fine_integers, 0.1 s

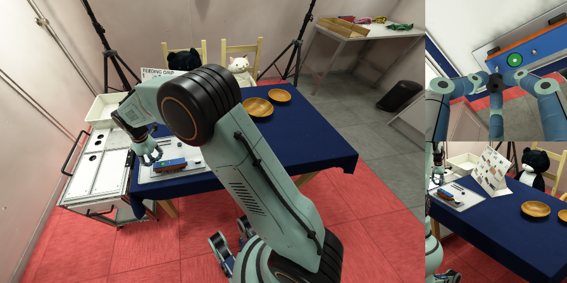R 494 234 105, 0 1 -100, -96 -27 0, 20, tips 0 -18 146, 15 9 146, -16 9 146. Camera 47 173 678, 55 -31 -78, -48 -87 0
49436,23377,10504,-24970,18924,132,2014,0,-1848,14579,1524,883,14603,-1550,938,14601

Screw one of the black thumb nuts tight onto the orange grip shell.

49415,23338,10096,-24960,18933,138,526,0,-865,14171,208,178,13912,-302,201,13937
